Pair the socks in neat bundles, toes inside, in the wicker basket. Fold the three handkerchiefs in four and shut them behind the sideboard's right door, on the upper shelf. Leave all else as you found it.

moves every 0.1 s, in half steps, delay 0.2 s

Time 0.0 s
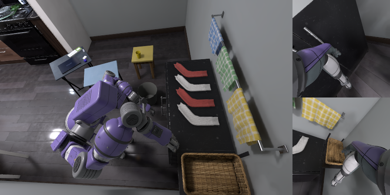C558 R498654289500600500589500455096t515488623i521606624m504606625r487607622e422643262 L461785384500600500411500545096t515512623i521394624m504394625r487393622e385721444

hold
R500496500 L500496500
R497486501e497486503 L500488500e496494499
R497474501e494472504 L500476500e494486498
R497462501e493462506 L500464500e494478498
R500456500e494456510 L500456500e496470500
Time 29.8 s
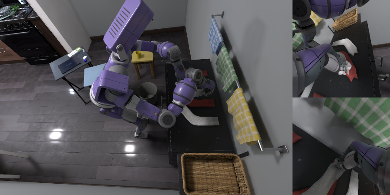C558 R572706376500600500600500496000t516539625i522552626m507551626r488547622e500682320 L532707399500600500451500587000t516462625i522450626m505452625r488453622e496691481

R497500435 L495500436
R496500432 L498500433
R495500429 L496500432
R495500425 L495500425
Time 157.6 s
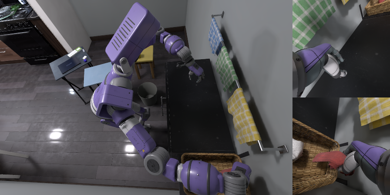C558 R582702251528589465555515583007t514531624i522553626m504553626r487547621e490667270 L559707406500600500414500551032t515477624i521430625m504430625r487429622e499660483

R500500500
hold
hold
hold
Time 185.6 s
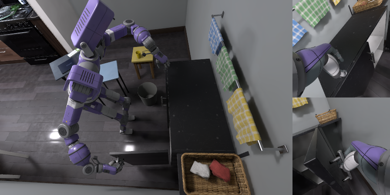C558 R417764279549564559577499436000t513540623i521545624m508548624r488554621e348695320 L503707442500600500414500551032t515477624i521430625m504430625r487429622e443660520

hold
hold
R500500500499500502500t506525489i498486493m498494497r500496498
Rt501506498i499497498m499499499r500499500
Rt500499500i500501500m501501500r500501500
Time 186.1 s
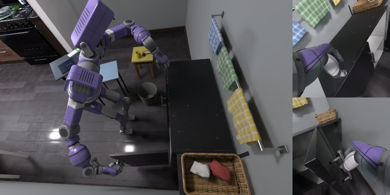C558 R417764278549564559577500437000t513540623i521545624m507548624r488554621e349695319 L503707442500600500414500552032t515477624i521430625m504430625r487429622e443660520

Rt500499500m501501500r500501500
Rt500499500i500501501m501502500r500502500
R500500500t500498500m501503500r500503500
Rt501493500i500510500m500508500r500507500
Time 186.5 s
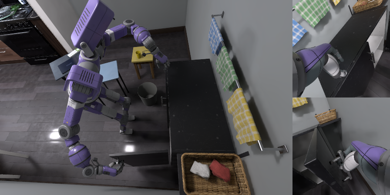C558 R417764278548565559577500437000t513538623i521548625m508550624r488556621e349695319 L503707442500600500414500551032t515477624i521430625m504430625r487429622e443660520

Rt501488501i501517501m500512501r500512500
Rt501484501i501520501m498517502r500512500
Rt501489501i500516501m497511501r500511500
Rt501495500m498509500r500505500
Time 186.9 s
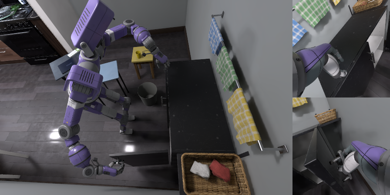C558 R417764278548565559577500437023t514526624i522563626m508563625r488568621e349695319 L503707442500600500414500552032t515477624i521430625m504430625r487429622e443660520

Rt501499500m498505500
hold
hold
Rm499500500
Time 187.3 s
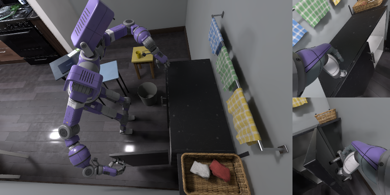C558 R417764278548565559577500437036t515521624i521572626m504572625r488573621e349695319 L503707442500600500414500552032t515477624i521430625m504430625r487429622e443660520

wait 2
R487488484t500498500i500502500m500502500r500502500 L500494500499498497500t500504500i500496500m500496500r500496500
R472472468 L502488501498498495500
R471454465501502498500 L502482501497496492500
R476440474503506499500 L502480501497496490500t500501500
